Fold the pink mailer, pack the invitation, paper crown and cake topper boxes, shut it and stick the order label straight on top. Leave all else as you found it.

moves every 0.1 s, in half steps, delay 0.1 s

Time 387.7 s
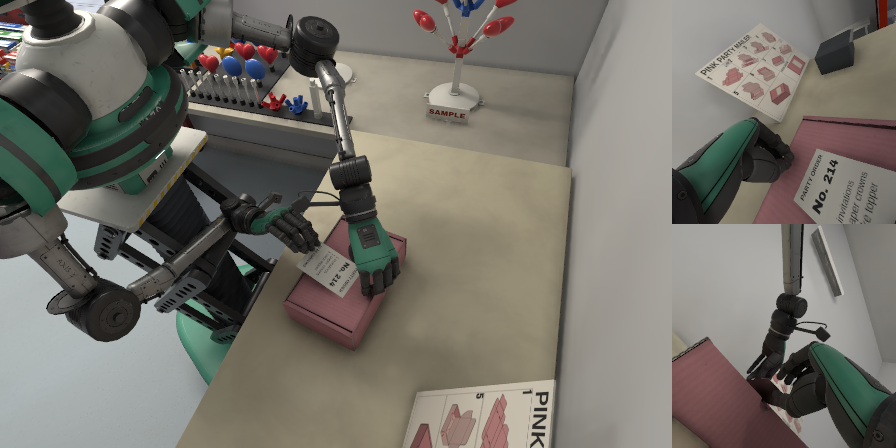C553 R467667361569535437542409497014t515531624i521560625m504560625r488561621l473563609e379650322 L495672339499599484469515594000t515453623i522447626m504449624r487451621l472447609e474610451

R506504494i500495500m500495500r500495500l500494500
Ri500495500m500495500r500495500l500494500
Ri500495500m500495500r500495500l500494500
Ri500495500m500495500r500495500l500495500
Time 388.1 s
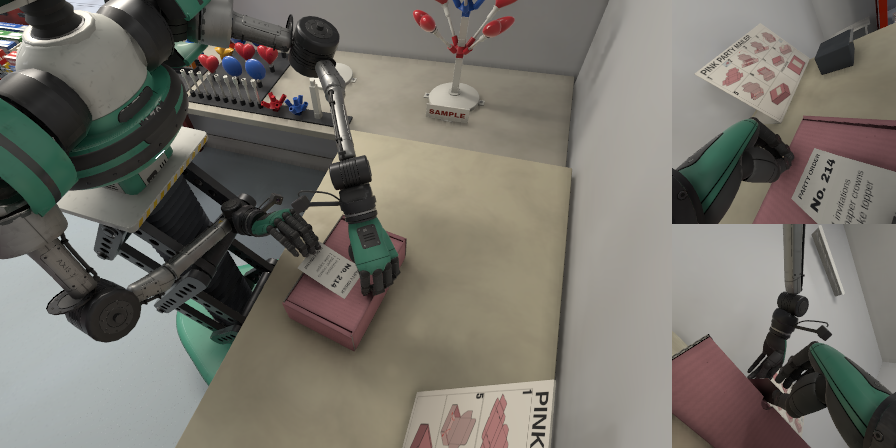C553 R468667361569535437542409497007t515531624i521554626m504554625r487555621l472556610e379650322 L495672339499599484469515594000t515453623i522447626m504449624r487451621l472447609e474610451

Rt500504499i500499499m500500499r500494500l500496500
Rt500509498i500498498m500500499r500496500
Rt501514495i500496497m500499498
Rt501514496i500495498
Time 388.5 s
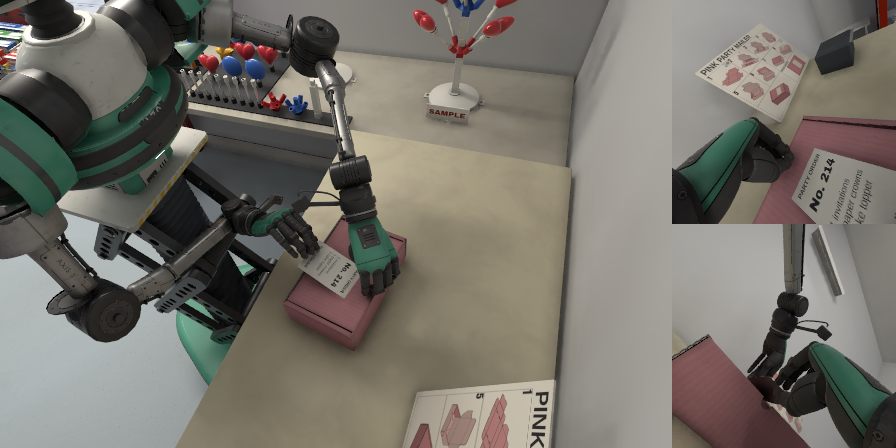C553 R468667361569535437542409497000t515539623i521551624m504552624r487550622l472552610e379650322 L495672339499599484469515594000t515453623i522447626m504449624r487451621l472447609e474610451

Rt499503501i500495498
hold
hold
Rt501503500
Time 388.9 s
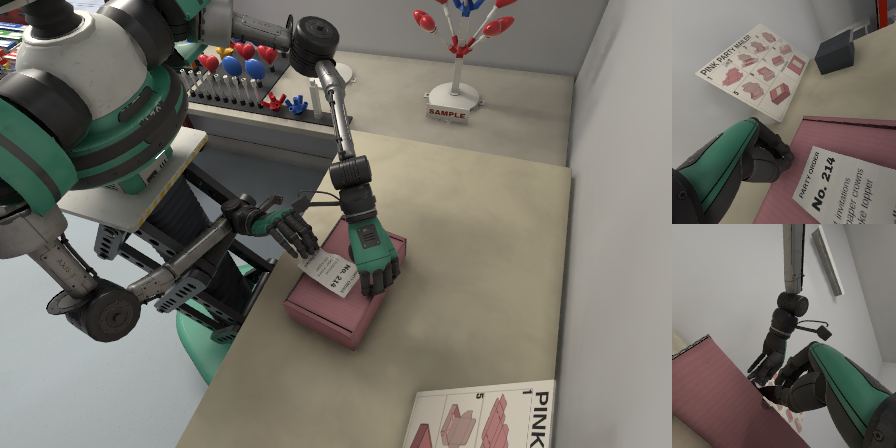C553 R468667361569535437542409497000t514539624i521549623m504552624r487550622l472552610e379650322 L495672339499599484469515594000t515453623i522447626m504449624r487451621l472447609e474610451

Ri500498499
Rt502504499
hold
hold
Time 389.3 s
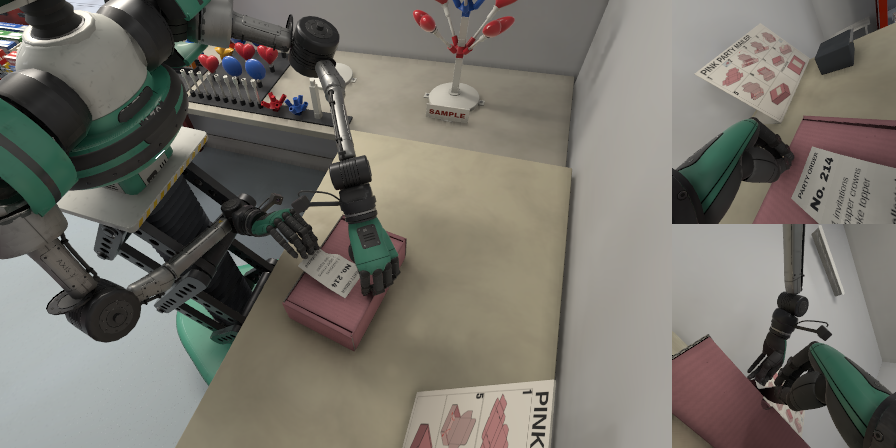C553 R468667361569535437542409497000t514539624i521550623m504552624r487550622l472552610e379650322 L495672339499599484469515594000t515453623i522447626m504449624r487451621l472447609e474610451

hold
hold
L503492511
R503498499 L505470519
R506484497 L512460536
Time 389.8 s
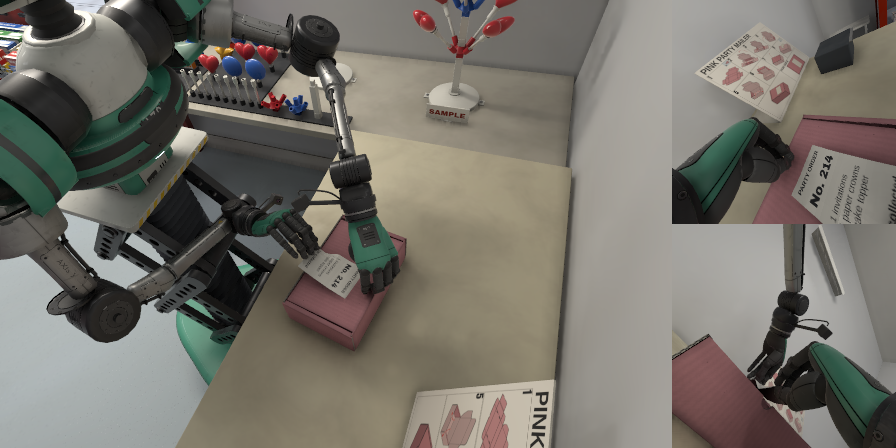C553 R468667361569535437543410496000t514539624i521550623m504552624r487550622l472552610e379650322 L495670341498599485469514594000t514453623i522447626m504448624r487451621l472447609e474609453

R510468494502500501500 L515466554500502500500
R514464487506498497500 L520474566500504500500
R517472482514496492500 L521476569500504500500
R519494479518494489500 L522478567500504500500e494472559
